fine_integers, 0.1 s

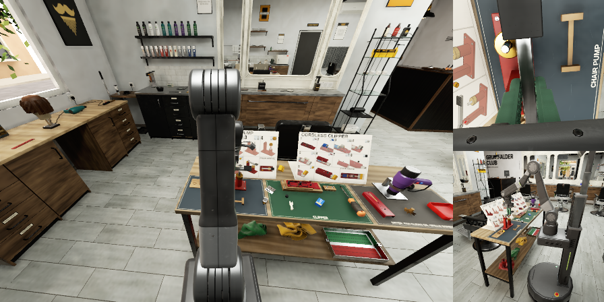R 524 -94 1019, 0 0 -100, -99 17 0, 14. Base. Camera -81 -7 1551, 82 -7 -57, -8 -100 0
52391,-9389,101862,20278,-23991,-10,1437,0,0,0

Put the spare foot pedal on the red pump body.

54136,-9988,101981,20287,-23995,35,29,-1,2,1
